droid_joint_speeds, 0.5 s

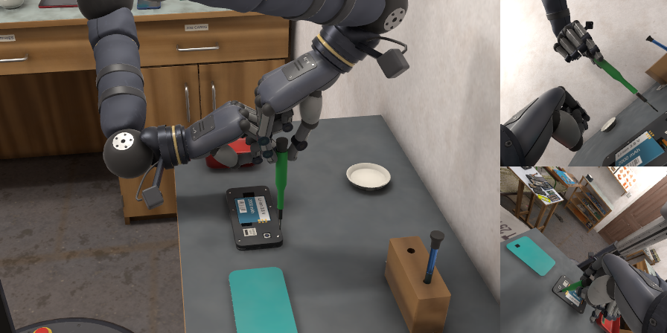R joints 75 15 -102 56 105 -103 -158, 501 -143 1027, -5 5 -100, -95 -32 3, 2, tips 15 37 124, 15 62 125, 7 45 63, -10 43 56, -22 42 51. L joints 21 -2 -84 60 -76 -89 106, 490 -36 961, 83 26 -49, -51 2 -86, 0, tips 21 -44 81, 17 -48 124, 6 -44 74, -10 -40 66, -23 -38 60. Torso joints 920. Base. Camera 509 -868 1489, -6 83 -56, 100 7 -1

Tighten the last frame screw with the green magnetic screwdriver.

[-0.01, 0.00, 0.00, -0.01, -0.01, 0.01, -0.01, 1.00, 0.000, 0.000, 0.000, 0.000, 0.000, 0.000, 0.000, 0.000, 0.000, 0.000, 0.000, 0.000, 0.000, 0.000, 0.000, 0.00, 0.00, 0.00, 0.00, 0.00, 0.00, 0.00, 1.00, 0.000, 0.000, 0.000, 0.000, 0.000, 0.000, 0.000, 0.000, 0.000, 0.000, 0.000, 0.000, 0.000, 0.000, 0.000, 0.000, 0.000, 0.000, 0.000]
